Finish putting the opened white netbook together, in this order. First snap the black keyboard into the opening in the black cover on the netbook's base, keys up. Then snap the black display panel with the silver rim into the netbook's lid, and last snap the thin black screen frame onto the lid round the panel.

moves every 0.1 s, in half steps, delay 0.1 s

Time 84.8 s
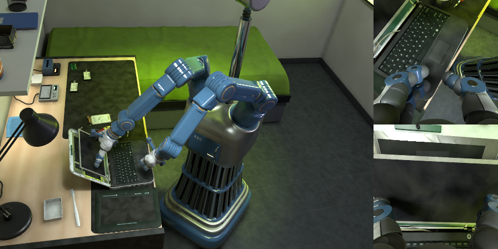C541 R428800545437577486476498597115t500416607i515583609m485583609e515705571 L490802535461583539570499572020t500522616i515480617m484479618e555701547

L500542500498502499500e484528496
L502536501e490524493
L500528500
L500520500
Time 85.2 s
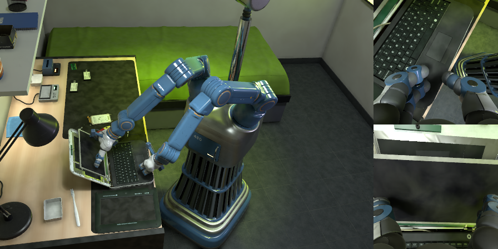C541 R428800545437577486476498597115t500416607i515583609m485583609e515704571 L490810536462584539571500570020t500522616i515480617m484479618e552706546

L501518503
L502516505
hold
L503512508503500499500m497496502
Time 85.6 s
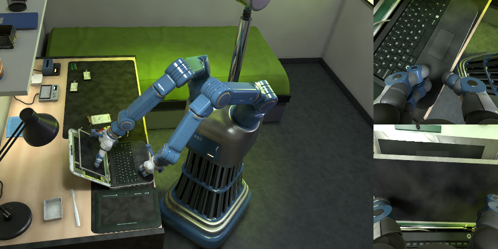C541 R429800545437577486476498597115t500416607i515583609m485583609e515704571 L490811535461584537571502571018t500522616i515480617m488482616e552708545

hold
Lm496495503
hold
R496504500 Lm495495504
R491508500
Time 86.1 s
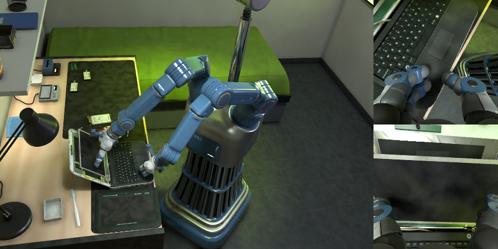C541 R428800545437577486476498597115t500416607i515583609m485583609e515704571 L490811535461584537571502571019t500522616i515480617m488481616e552708545

R489510499 L501512507m494494504
R488508496
R487498496 Lm493493504
R482488496 Lm492492504
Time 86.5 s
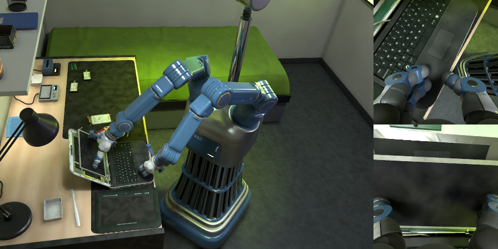C541 R426801544437577486476498597115t500415607i515584609m485583609e513706570 L490811535461584537571502571019t500522616i515480617m488482616e552708545

R481488493
R486490488
R493494483498498499500 Lm491491504
R497498479
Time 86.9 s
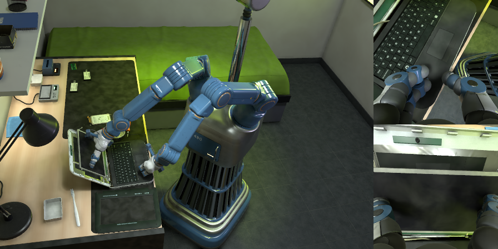C541 R423799542437577486476498597115t500415607i515584609m485583609e513708570 L490811535461584537571502571019t500522616i515480617m488481616e552708545

R501500480 Lm490490505
R504502479
R501504480497498501500 Lm489490505
R499504484t500501500
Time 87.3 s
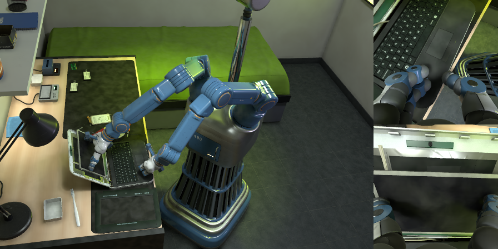C541 R424799538438577485475499597115t500415607i515584609m485584609e515710568 L490811535460584538571502570019t500522616i515480617m488481617e552708545

R499504488 Lm488489504
Rt500501500i500498501
Rm500498501 Lm487489503
R498502499i500498502m500498502
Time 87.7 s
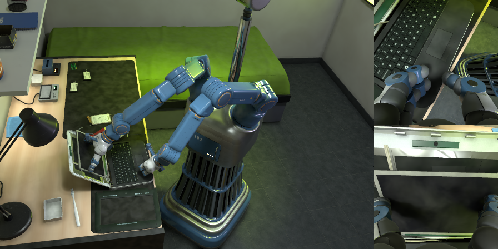C541 R424799536437576484475500597115t500416607i515584608m485584608e516711567 L489811535460584538571502570019t500522616i515480617m488481617e552708545

Rm500498502 Lm486488503
R503498504t500500501 L504520502
R509494509503498499500m500497502 L504526502m485488503
R511500519504498500500m500499500
R510512529i500500499 L505524503
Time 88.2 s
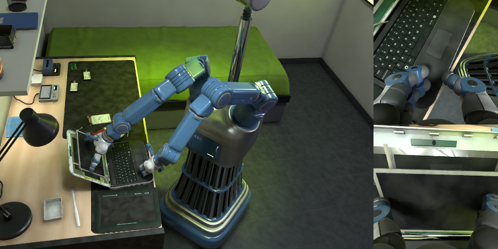C541 R425798537438577484474499597115t500416607i515583610m485583610e516710568 L489811535460584537571502570019t500522616i515480617m489481616e552708545

R504518529m500501499 Lm483487505
R500516522i500501499
R495514511t500499499 Lm482487505
R490512502 Lm481486505
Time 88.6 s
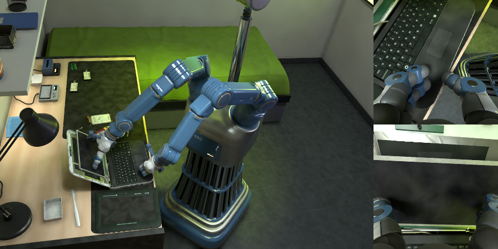C541 R426801543438577485474498596115t500416608i515583609m485582610e513706571 L489812535460584537571503571019t500522616i515480617m489481616e552708545

R487506498 Lm480486504
R486498497 Lm479486504
R482494496t500501501m500501500 L504524502m479486504
R483492494 Lm478486504
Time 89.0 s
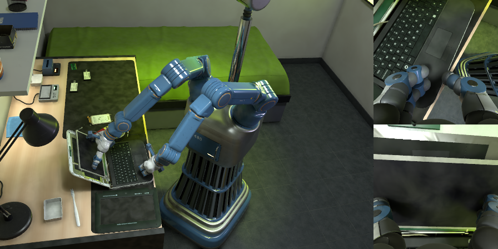C541 R425801543438577485474498596115t500415606i515584609m485583609e511707571 L489811535460584537571503570019t500522616i515480617m489480617e552708545

R483492494 Lm477485504
R485492495t500501501
R488496496t500504503i500497502m500497502 Lm476485503
Rt500509506i500492505m500492505 Lm475484502
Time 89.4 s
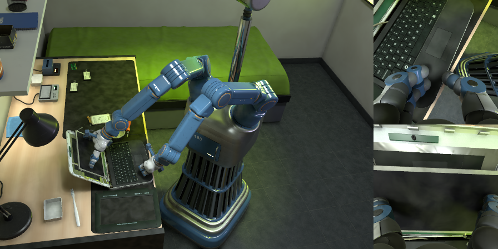C541 R422799543438577485474498596115t500415606i515584609m485584609e511707571 L489811535460584537571503570019t500522616i515480617m489480617e552708545

Rt500515509i500487507m500487507
Rt500512508i500490506m500490506 Lm474484502
Rt500505503i500497502m500496502 Lm473485501
R492510503t500500501i500501500m500501500
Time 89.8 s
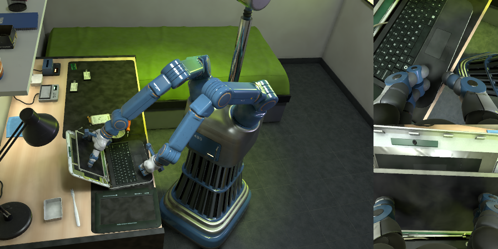C541 R422798542438576484473498596115t500421611i515577613m485577613e511707571 L489811536460584537571503570020t500522616i515480617m489479618e552708545

R490510506t500499499i500503498m500502498 Lm473486501
R490510511t500498499i500503498m500503498 Lm472486501
R491508509t500498499i500503498m500503498 Lm472486500
R492508507i500503498m500503498 Lm471486500
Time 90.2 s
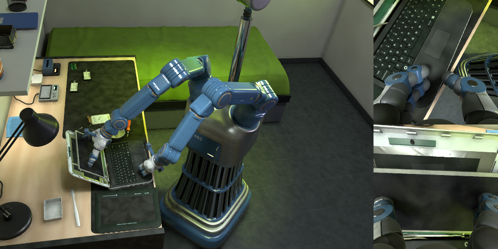C541 R421798543437576484474498596115t500419609i515579612m485578612e510706572 L489811536459583537571503570020t500522616i515480617m488479618e552708545

Lm471486500
R496506500t500501500i500502499m500502499 Lm470487499
Rt500501500 Lm470487499
Lm470487499
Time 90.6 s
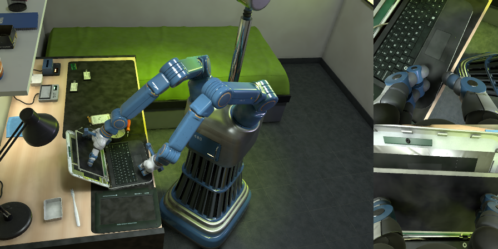C541 R421799544437577485474498596115t500416608i515581610m485581610e509706572 L489811536459583537571503570020t500522616i515480617m487479618e552708545

R499502502t500500501 Lm469487499
R505494503i500501500
R511486501502498501500t500503503i500498502m500497502 Lm469487498
R515482501506492501500t500501500i500499500m500499500
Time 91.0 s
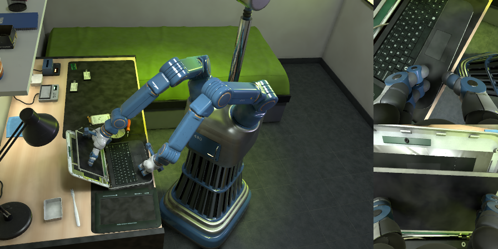C541 R422798545438577485474498597115t500416607i515583610m485583610e510705572 L489811535459583537571503570020t500522616i515480617m486479618e552708545

R517484502514484503500 L509528500m469487498
R511490501524470505500t500499499 L509524500
R508498497532460507500 L509522500
R506500496536458509500 L510520498
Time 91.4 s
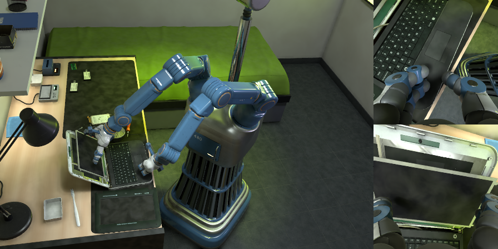C541 R425794545438577485462487591115t500417608i515581611m485581610e513701573 L489811536459583537571503570020t500522616i515480617m485478618e552708545

R506500496536456509500 L510518498m470489498
R506502496536456509500
R504504497534456508500 Lm473490497
R504506496534456508500 Lm473491497
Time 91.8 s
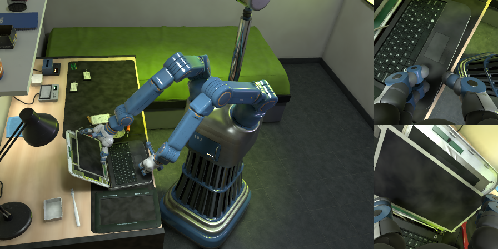C541 R426794545438577485437462567115t500417608i515582610m485581610e513700574 L489810536460583538572503570021t500522616i515480617m482477619e552707546

R503506495534458508500
R501508494534458508500 Lm474492497
R498508495534456508500 Lm475492497
R497510496536456509500
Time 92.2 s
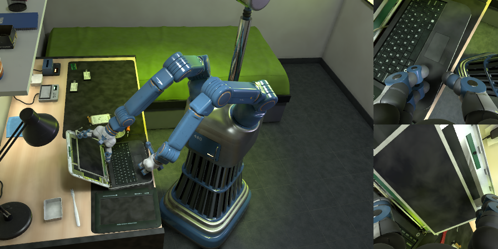C541 R427795544438577484423444531115t500417608i515582610m485581610e513700574 L489810536460583538572503570021t500522616i515480617m482477619e552707546

R496512494536458509500 Lm476493497
R497514492534458508500
R498512495528464507500 L510522494m477494497
R497506496515480505500
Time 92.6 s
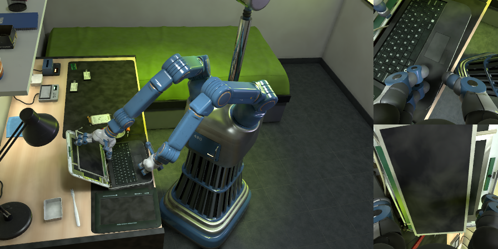C541 R427798544438577484424437489115t500417608i515582610m485581610e511702573 L489810536460583538572503570021t500522616i515480617m482478618e552707546

Lm478494497
hold
Lm479495498
hold
Lm480496499
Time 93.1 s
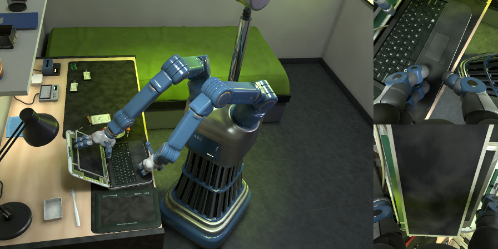C541 R426798543438577484427436478115t500417608i515582610m485581610e511703573 L488810536460583538572503570021t500522616i515480617m482477617e552707545

R501502498
Lm481496499
R499502497 Lm481497499
hold
Lm482497499
hold
R496504498 Lm483497499
R493510496
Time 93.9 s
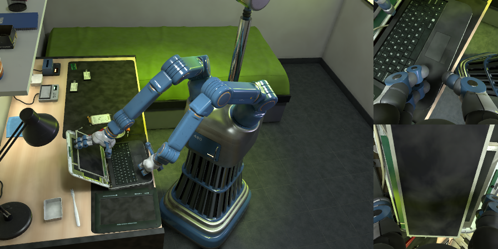C541 R426799543438577484426436478115t500417608i515582610m485581610e511703573 L489810536460583538571503570020t500522616i515480617m483478618e552707545

R491512496 Lm484497500
R491512496 Lm484498500
R495508497
hold
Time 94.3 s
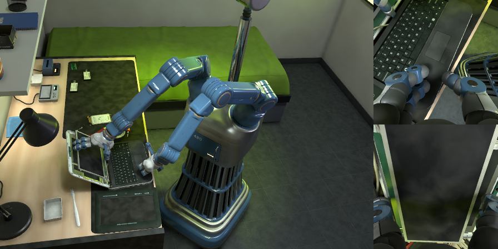C541 R424801543438577484426436478115t500417608i515582610m485581610e510705572 L489810536460584538571503570020t500522616i515480617m484479618e552707545

Lm484498500
Rt500504504i500496503m500496503
Rt500505504
Ri500496503m500496503 Lm484497499
Rt500505503i500496503m500496503 Lm485497499
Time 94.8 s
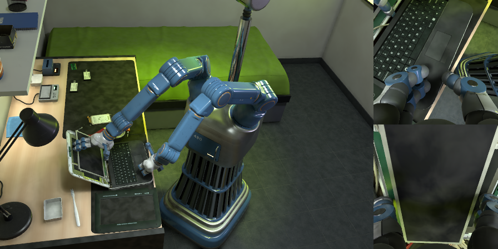C541 R424801543438577484426436478115t500420610i515579612m485579612e509705572 L489810535460584537571503570020t500522616i515480617m484480618e552707545

Rt500505503i500496503m500496503
Rt500505503i500495503m500496503
R498502499500500500500t500503502i500498501m500498501
Rt500504502i500498501m500498501
Rt500506503i500496502m500496502 Lm486498500
hold
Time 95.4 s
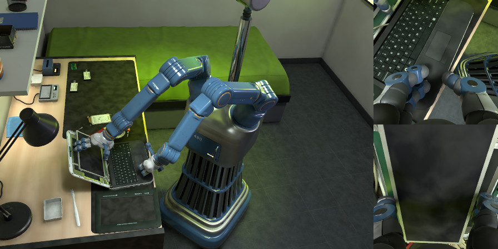C541 R425801543438577484426436478115t500423612i515576614m485576614e509705572 L489810535460584537571503570020t500522616i515480617m484479617e552707545

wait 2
R492498498 Lm486497501
R488494496 Lm487497501
R485490495
R485490495 Lm487497501
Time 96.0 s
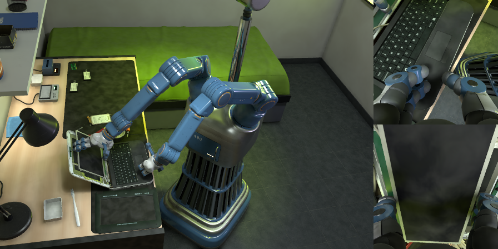C541 R424800542438577484426436478115t500423612i515575615m485575615e509705573 L489810535460584537571503570020t500522616i515480617m484480617e552707545

R485490495
R487490496
R490494497
Lm488497501
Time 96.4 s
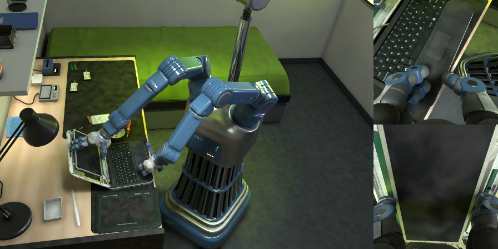C541 R422798542438577484426436478115t500423612i515575615m485575615e507704574 L489810535460584537571503570019t500522616i515480617m484480617e552707545

hold
hold
R498500490
R499500484 Lm488496502
R502500479
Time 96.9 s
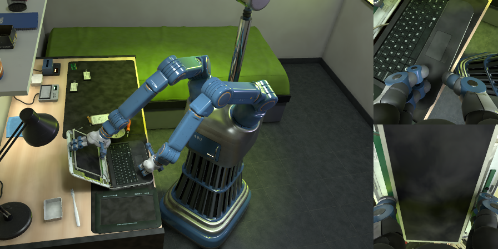C541 R421798541438577484426436478115t500423612i515574615m485575615e507704574 L489810535460584537571503570019t500522616i515480617m484480617e552707545

R502500479
R501500480
R500500478i503498501 Lm488496501
R499502479499498502500
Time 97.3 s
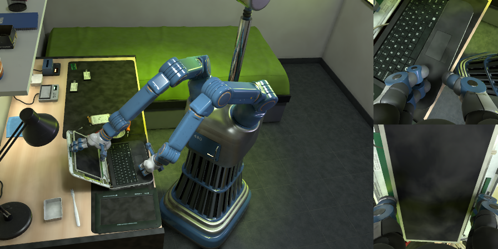C541 R422797538438577484426436479115t500424612i512574615m484574616e509706572 L489810535460584537571503570019t500522616i515480617m484480618e552707545

R497504483t500509505i504495503m500494503
R496504485497498501500
R495504487496496503500i501495502 Lm488496501
R494506490t500508504i500494502
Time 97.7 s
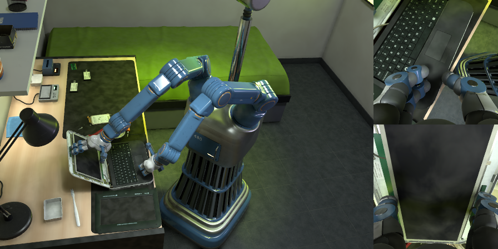C541 R423797535438577482427436478115t500425613i516573616m484572616e510707571 L489810535460584537571503570020t500522616i515480617m485479618e552707545

R495506493i500495502
Rt500507504
Rt500506504i500497502 Lm489496501
Rt500505503m501497501
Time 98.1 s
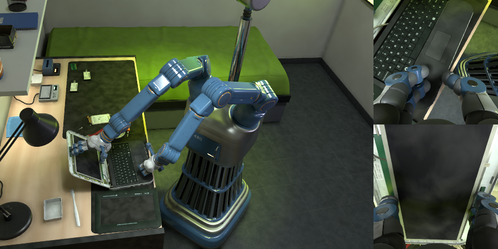C541 R423797535438576482427435477115t500425614i515571617m484571617e509707572 L489810535460584537571503570020t500522616i515480617m485479618e552707545

R495506493i500498501m501498501
R495506491t500504502
R496506489
Rt500504502i500499501m501499501
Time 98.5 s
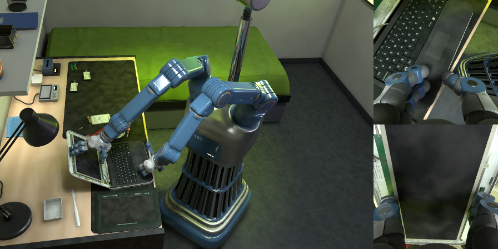C541 R423797534438576482427435477115t500425614i515572617m484571617e510707572 L489810535460584537571503570020t500522616i515480617m485479617e552707545

Lm489496501
R496504496
hold
R494506495t500507504i500495502m500495502 L505520503m489497501
R491508496 L505524503
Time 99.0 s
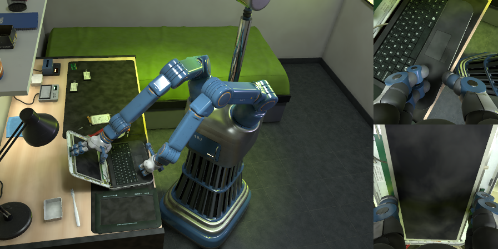C541 R423797534438576482427435477115t500425614i515572617m484572617e510707571 L489811535460584537571503570020t500522616i515480617m485479617e552707545

R491510496 L505528503m488497501
R489514495
R486518493
R483520494 Lm485496502
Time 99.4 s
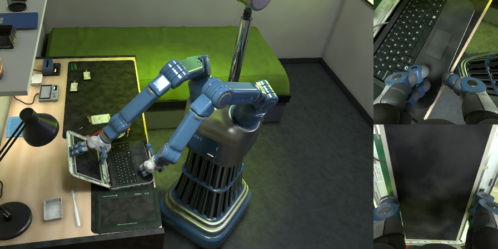C541 R423797534438576481427435477115t500425614i515571617m484571617e509707571 L489811535460584537571503571020t500522616i515480617m487479617e552708545

R483522494
hold
Lm484497501
hold
Lm483498501
hold
Lm482498501
R485520495
R489516495
R491512496 Lm481498501
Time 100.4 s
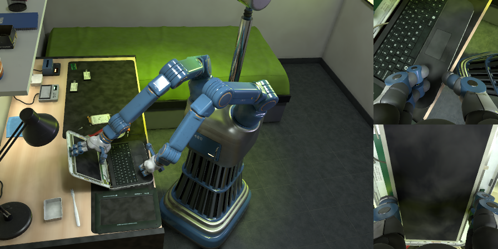C541 R423797533438576481427435477115t500424613i515572617m484571617e509708571 L490811535459584536571504571020t500522616i515480617m487479617e552708545

R495508497
R496508498
R499510497 Lm480496501
R499512497 L505526507
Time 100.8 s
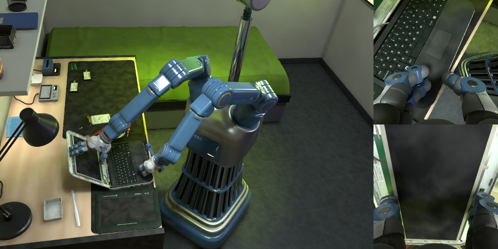C541 R423797534438576481427435477115t500425614i515571617m484571617e510707571 L489811535459584536571504571019t500522616i515480617m487481617e552708545

Lm480495500
Lm480494500
Lm479494500
hold
R499510497 Lm479494501
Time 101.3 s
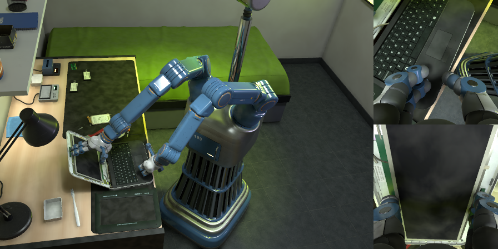C541 R424797534438576481427435477115t500426614i515572617m484572617e510707571 L489811535459584537571504570019t500522616i515480617m486481617e552708545

R501510498
R503510499 Lm479493501
R504508500
R504504500t500506502i500494502m500494502
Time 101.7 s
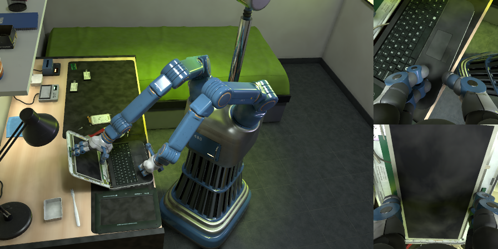C541 R425797534438576481428435478115t500429616i515571617m484571617e511707571 L489811535459584537571504570019t500522616i515480617m485481617e552708545

R504502500t500504502i500496502m500496502
R503500499 Lm479492501
Ri500498501m500498501
Lm479491501
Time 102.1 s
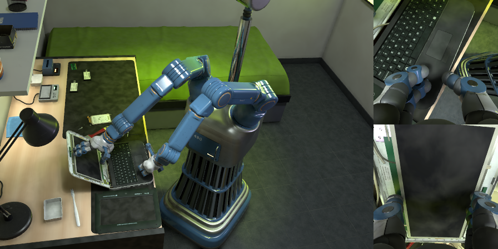C541 R426797534437576481428435478112t500432618i515567619m484567619e512706571 L489811535460584537571503570019t500522616i515480617m485481617e552708545

Rt500502500i500498500m500498500 Lm478491501
Rt500503501i500498500m500498500
Rt500503501i500498500m500498500 Lm478490501
Rt500504502i500498501m500498501
R496502498t500505502i500497501m500497501
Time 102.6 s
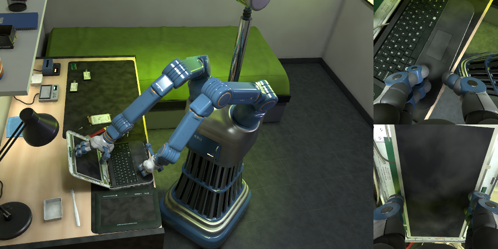C541 R426797534437576481428435478108t500434618i515565619m484564619e512706571 L489811535460584537571503570019t500522616i515480617m485481617e552708545

Lm478490501
Rt500505502i500497501m500497501 Lm478489501
Rt500506502i500497501m500497501
Ri500497501m500497501
R495504497t500507502i500497501m500497501 Lm478489502
R491508496t500507502i500497501m500496501
R487516496t500506501m500497500
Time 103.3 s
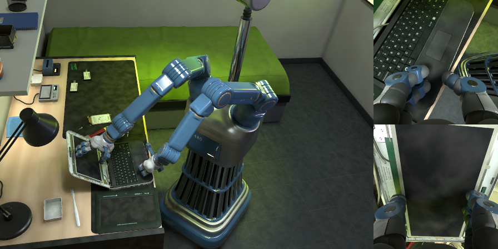C541 R426797534438576481427435478101t500437620i515561621m484561621e512706571 L489811535460584537571503570019t500522616i515480617m485480617e552708545

R480522495i500498500
R477526493t500505501m501498500
R477526493t500504501i500499500m501499500
R479526494t500503501i500501500m501501500
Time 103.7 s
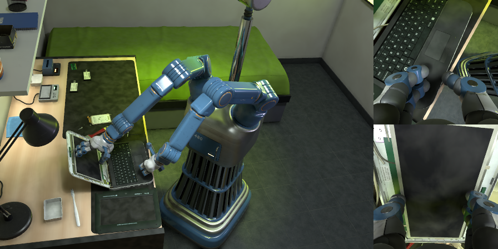C541 R426797534437575481428434478102t500436619i515561621m484561620e511707571 L490810536459584537571504570020t500522616i515480617m485478618e552708545

R482522496t500501500i500502499m501502499
R488516496t500500499i500503499m501503499 Lm478492500
R492510498t500499499i500504498m500503498
R498502499t500498500m500503499
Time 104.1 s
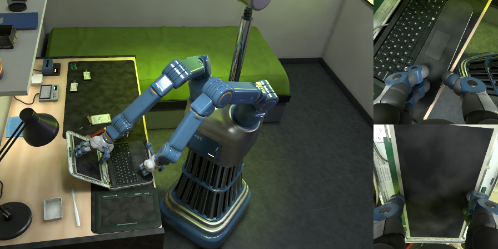C541 R426797534437576481428435478105t500435618i515562620m484563620e511707571 L489810535459584537571504570020t500522616i515480617m485479618e552708545

R507490504t500497500i500503499m500503499
R517480506t500498499m500503499
R531462509t500497498i500503499m500504499
R540452509 Lm478489501
